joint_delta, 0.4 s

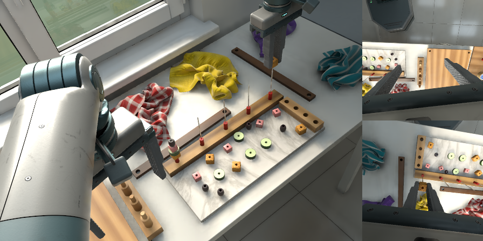R joints 109 39 -93 102 -74 96 -106, 588 -196 186, 0 0 -100, 19 98 0, 23. L joints -22 136 35 105 132 -83 36, 507 348 301, 0 0 -100, 0 100 0, 128. Torso joints 575. Camera 219 410 780, 54 -38 -76, -70 -69 -15

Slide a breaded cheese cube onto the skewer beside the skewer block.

R464509475530462456512497 L500501500499501499499500 T499
